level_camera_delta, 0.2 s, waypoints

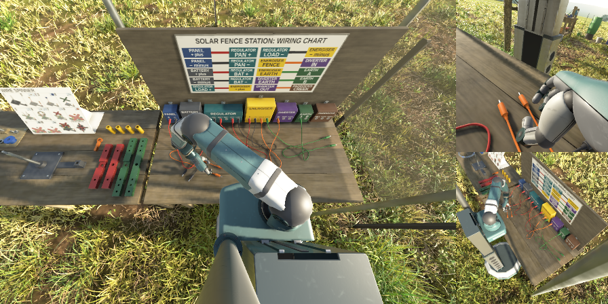R -103 847 318, 49 86 16, 30 0 -95, 17, tips 17 24 106, 17 70 108, 7 44 74. Base. Head 0 64. Camera 896, 0 90 44, 100 0 0

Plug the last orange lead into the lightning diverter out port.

R517504503500504500499t499500500i499500499m500500499 B500500500
